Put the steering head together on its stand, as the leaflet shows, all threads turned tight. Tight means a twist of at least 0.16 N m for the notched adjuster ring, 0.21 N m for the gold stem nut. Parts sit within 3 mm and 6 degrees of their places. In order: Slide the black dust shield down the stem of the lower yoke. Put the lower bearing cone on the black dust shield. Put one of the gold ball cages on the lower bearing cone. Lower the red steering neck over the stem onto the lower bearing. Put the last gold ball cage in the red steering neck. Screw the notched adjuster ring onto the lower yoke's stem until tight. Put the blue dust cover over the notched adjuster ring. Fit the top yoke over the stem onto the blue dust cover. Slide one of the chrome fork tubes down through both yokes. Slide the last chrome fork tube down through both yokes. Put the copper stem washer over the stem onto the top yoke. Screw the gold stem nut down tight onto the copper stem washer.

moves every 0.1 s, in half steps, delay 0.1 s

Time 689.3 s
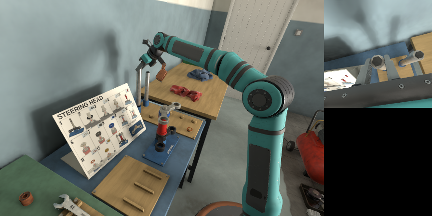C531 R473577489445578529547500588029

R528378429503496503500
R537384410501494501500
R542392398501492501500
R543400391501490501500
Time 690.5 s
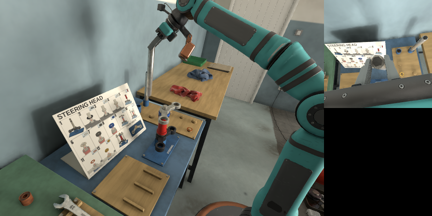C531 R492537441441578520532500595029

R556454365500486500500
R555462362500488500500
R557472361501488501500
R558482359501490501500
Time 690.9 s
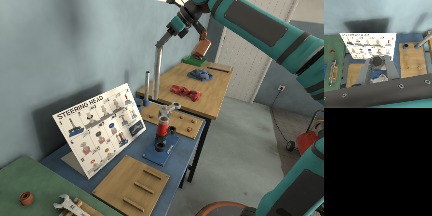C531 R502530418439578515524500597029

R555498362500492500500
R552514372500494500500
R539526401
R527532433500496500500
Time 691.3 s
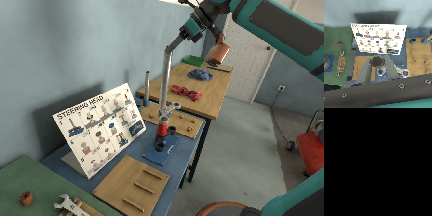C531 R510531397438578513520500598029

R516524464
hold
R505502494
hold
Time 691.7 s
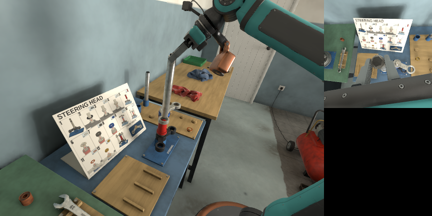C531 R511535393439578512519500598029

hold
hold
R501500499
R501506499
R503514500
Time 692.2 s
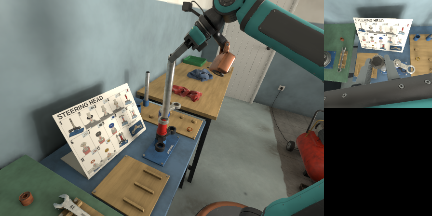C531 R511536393439578512519500598029

R503516500
R503516500
R503512497
R503508497
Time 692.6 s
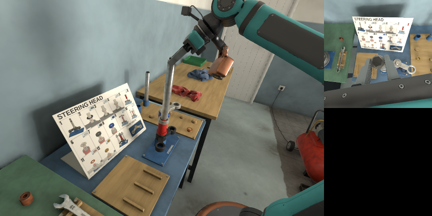C531 R511539394439578512519500598029

hold
hold
hold
hold
R503508500
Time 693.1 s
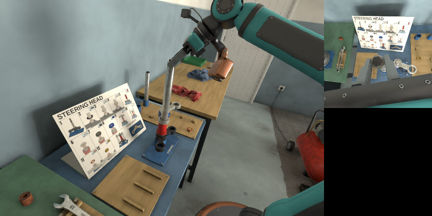C531 R511540393439578512519500598029

R503522500
R503548500
R503570497
R503588497
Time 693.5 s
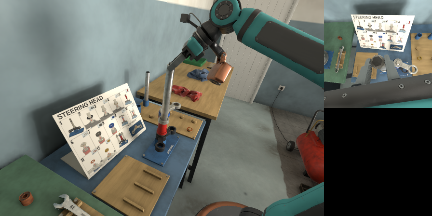C531 R511544394438578512519500598029

R503598497
R504600498
R504598498
R504590498
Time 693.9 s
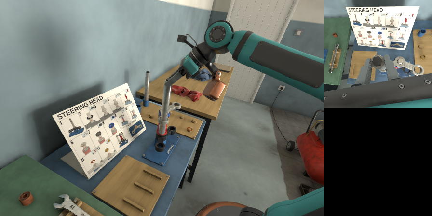C531 R511560393438578512519500598029

R504580498
R504560498
R504542498
R501530499
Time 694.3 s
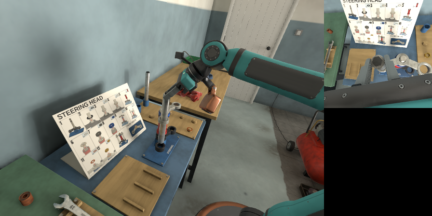C531 R511574394438578512519500598029

R501528499
R501540499
R503554497
R504572498
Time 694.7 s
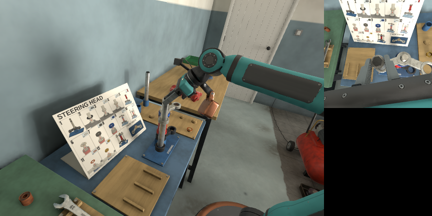C531 R511579394438578512519500598029

R504582498
R504574498
R504558498
R503538497
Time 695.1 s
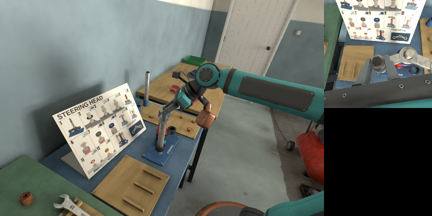C531 R511591394438578512519500598029

R501524499
R501514499
hold
hold
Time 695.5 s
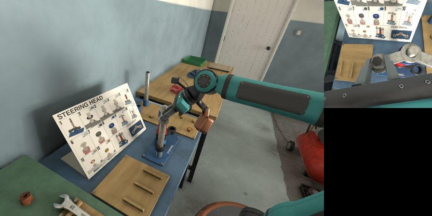C531 R511596394439578512519500598029

hold
hold
R501496499500500500523
hold
hold
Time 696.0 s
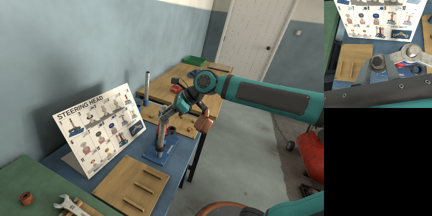C531 R511596394439578512519500598042

hold
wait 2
R514486496
R524472497
R539454510
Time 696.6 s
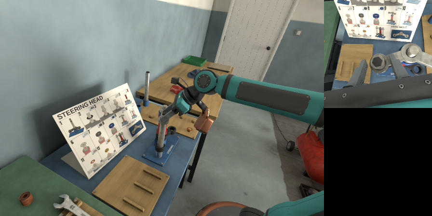C531 R512596393439578512519500598052

R545446534500502500504
R543446573
R533452607500506500500
R519460632500508500500
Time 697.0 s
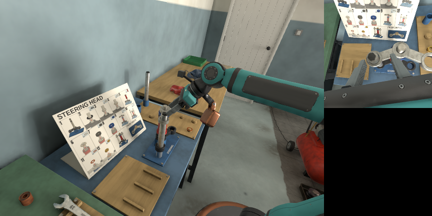C531 R517589398439578512520500598056

R510468645500510500500
R501472650501512501500
R495478650501514501500
R488480649501516501500
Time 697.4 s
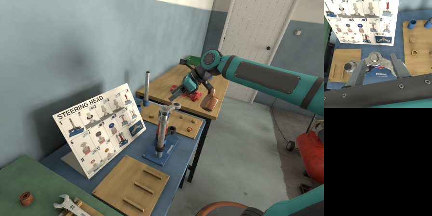C531 R519583419439578515524500597056

R482482650501518501500
R476484650501520501500
R472486649501520501500
R468488648501522501500
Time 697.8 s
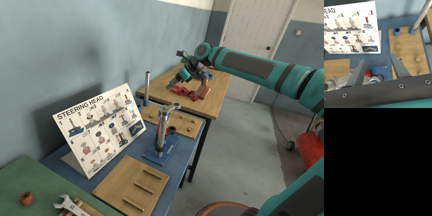C531 R516580446441578521534500594056

R463490647501522501500
R459490646501522501500
R455492644501520501500
R451496643503518500500
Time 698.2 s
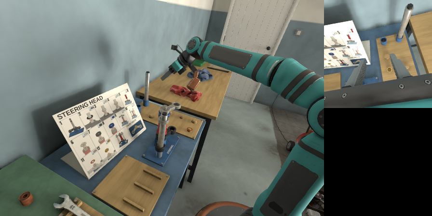C531 R511579466443578527543501590056

R445498641501518501500
R440502640501516501500
R436506636501512501500
R433514630500510500500
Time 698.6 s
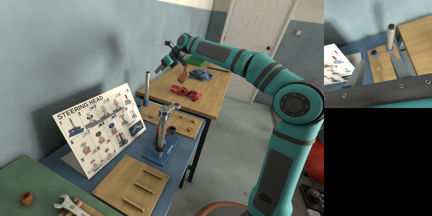C531 R501579492446578533552500585056

R432520619501508501500
R442526593501506501500
R457528564
R476518533
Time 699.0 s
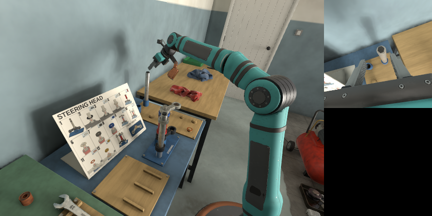C531 R491582509448578535555500583056

hold
R497502503
hold
hold
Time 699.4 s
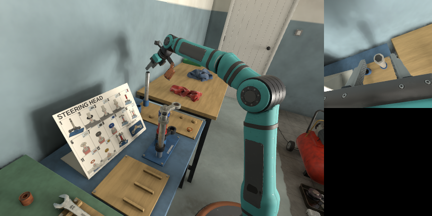C531 R488585513447577535556500583056

hold
R497508497
R494520500
R489536504
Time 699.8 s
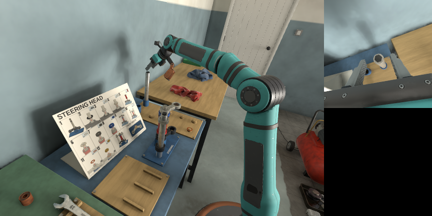C531 R488586513447577535556500583056

R486546506
R486546506
R488538505
R492526503
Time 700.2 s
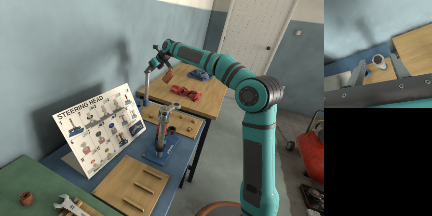C531 R486592514447577535556500583056

R494514500
R497508500
R499502499
hold
